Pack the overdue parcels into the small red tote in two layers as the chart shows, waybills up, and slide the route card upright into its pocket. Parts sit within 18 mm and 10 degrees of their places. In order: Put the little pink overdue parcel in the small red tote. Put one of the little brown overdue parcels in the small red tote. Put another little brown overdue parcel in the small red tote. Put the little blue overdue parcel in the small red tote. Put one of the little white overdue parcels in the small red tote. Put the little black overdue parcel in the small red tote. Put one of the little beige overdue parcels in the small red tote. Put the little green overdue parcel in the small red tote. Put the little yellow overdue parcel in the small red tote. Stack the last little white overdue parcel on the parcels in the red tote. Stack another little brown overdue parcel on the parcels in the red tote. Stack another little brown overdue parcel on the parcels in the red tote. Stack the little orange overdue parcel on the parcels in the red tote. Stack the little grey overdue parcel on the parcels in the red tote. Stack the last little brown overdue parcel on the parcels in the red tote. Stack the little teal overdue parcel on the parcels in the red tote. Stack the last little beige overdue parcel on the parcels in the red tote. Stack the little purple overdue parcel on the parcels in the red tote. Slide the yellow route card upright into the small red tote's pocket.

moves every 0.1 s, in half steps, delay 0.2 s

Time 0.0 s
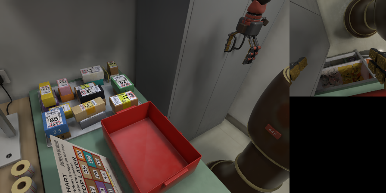C541 R618598445501600499533499405132e652442397

R502496498
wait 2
Re504506496
Re508508492
R504496500e509512488
Re509512488
Re511514485
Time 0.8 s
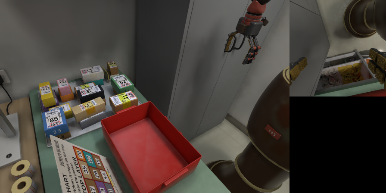C541 R618598445501600499533499405132e652443396

Re511516483
Re513520481
R502496498e515522479
Re515522479
Re515522479
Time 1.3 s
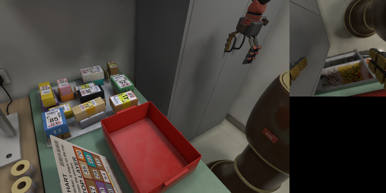C541 R618597445501600499533499405132e656447391

Re513522481
Re513522483
Re511520483
Re511520485
Re511518485
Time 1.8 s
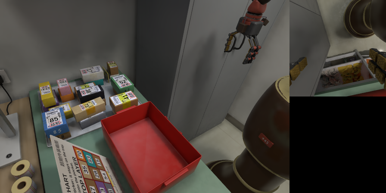C541 R618597445501600500533499405132e659453386

Re509518486
R504496498e509516486
Re509516488
Re508516490
Re508516490
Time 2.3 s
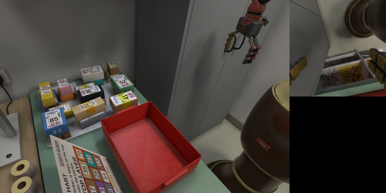C541 R618597445501600499533499405132e662457382

Re508514490
Re508514492
Re506512492
Re506512492
Re506512492
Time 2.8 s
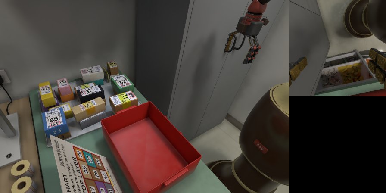C541 R618597445501600499533499405132e664461379

Re506512492
Re506512494
Re506510494
Re504510494
Re504510494
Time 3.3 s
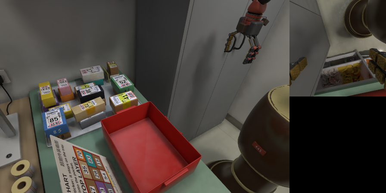C541 R618597445501600499533499405132e665464377

Re506510494
Re506510494
Re504510494
Re504510494
Re504510494
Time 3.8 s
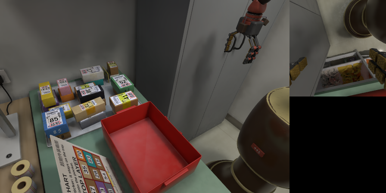C541 R618597445501600499533499405132e667467376

Re504510494
Re504510496
Re504508496
Re504508496
Re504508496
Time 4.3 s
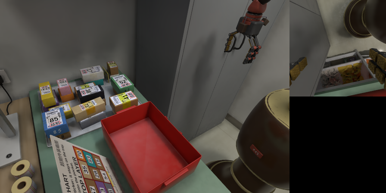C541 R618597445501600499533499405132e668470374

Re504508496
Re504506496
Re504506496
Re504506496
Re504506496
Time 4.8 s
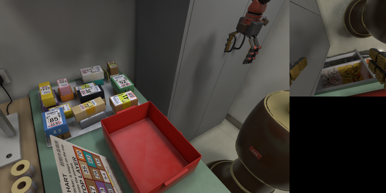C541 R618597445501600499533499405132e668472373

Re502506496
Re502506496
Re502506496
Re502506496
Re502506496
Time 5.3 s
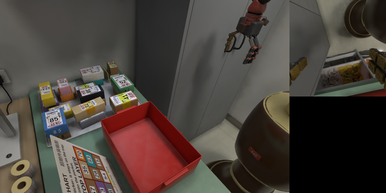C541 R618597445501600499533499405132e669473372

Re502506496
Re502506496
Re502506496
Re502506496
Re502506496
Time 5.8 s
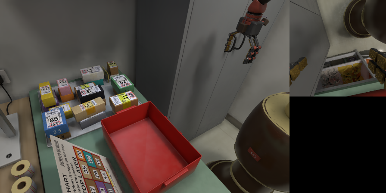C541 R618597445501600499533499405132e670475371

Re502506498
Re502504498
Re502504498
Re502504498
Re502504498
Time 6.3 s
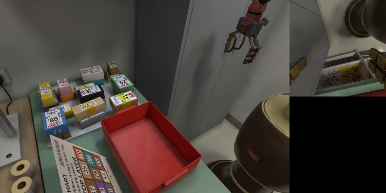C541 R618597445501600499533499405132e670477371

R504498498e502504498
Re502504498
Re502504498
Re502504498
Re502504498
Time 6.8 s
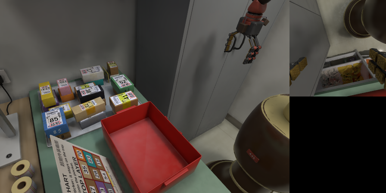C541 R618597445501600499533499405132e670478370

Re502504498
Re502504498
Re502504498
Re502504498
Re502504498
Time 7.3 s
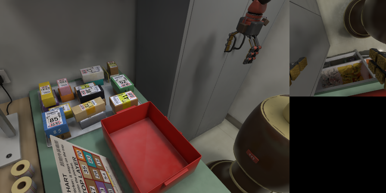C541 R618597445501600499533499405132e671479370

Re502504498
Re502504498
Re502504498
Re502504498
Re502504498
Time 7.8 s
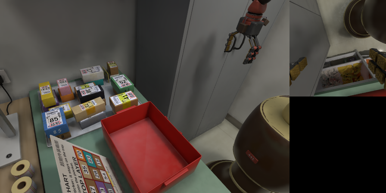C541 R618597445501600499533499405132e671480369

Re502504498
Re502504498
Re502504498
R502498500e502504498
Re502504498
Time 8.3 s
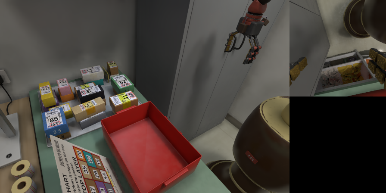C541 R618597445501600499533499405132e671481369

Re502504498
Re504514494
Re506520492
Re506524492
hold
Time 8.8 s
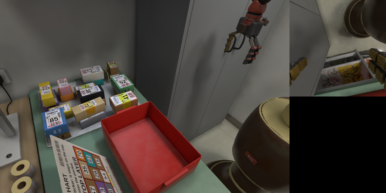C541 R618597445501600499533499405132e672483368

Re504514496
hold
hold
hold
hold
